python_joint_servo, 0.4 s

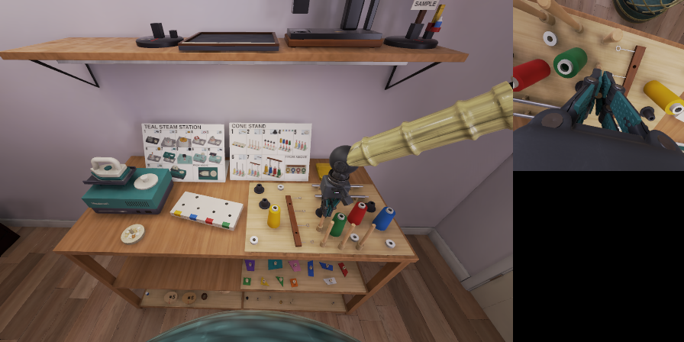R joints 134 36 26 122 -71 -46 59, 614 -228 148, -1 0 -100, 0 100 0, 3. Torso joints 706. Base. Camera 134 5 743, 75 5 -66, 6 -100 0
arm.servo_j([2.330, 0.620, 0.454, 2.132, -1.243, -0.796, 1.023])
arm.gripper.move(0.003)
torso.move(0.706)
base.move(0.000, 0.000, 0.000)

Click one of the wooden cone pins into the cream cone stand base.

arm.servo_j([2.422, 0.650, 0.501, 2.137, -1.148, -0.899, 0.969])
arm.gripper.move(0.000)
